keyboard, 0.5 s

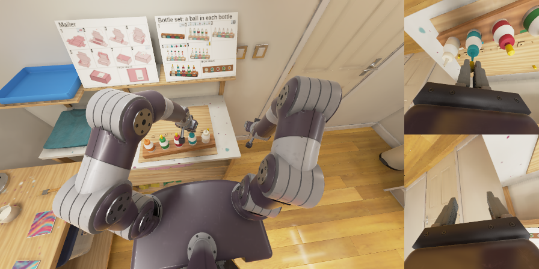R 285 613 456, 20 71 67, -96 0 29, 68. L -62 605 425, 12 94 33, -94 0 33, 13. Base. Camera 807, 0 84 54, 100 0 0

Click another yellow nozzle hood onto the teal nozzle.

L> d1 f5 w2 x6
